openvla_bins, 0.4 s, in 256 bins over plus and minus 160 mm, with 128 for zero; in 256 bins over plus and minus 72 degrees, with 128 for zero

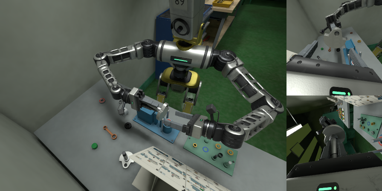R 55 51 595, 88 33 -33, 4 66 75, 20. L 124 92 554, -82 -21 54, 57 -19 80, 102. Base. Camera 764, -5 -66 -75

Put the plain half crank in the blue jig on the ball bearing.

128 128 128 128 128 128 0 103 114 142 127 127 129 236 128 128 128
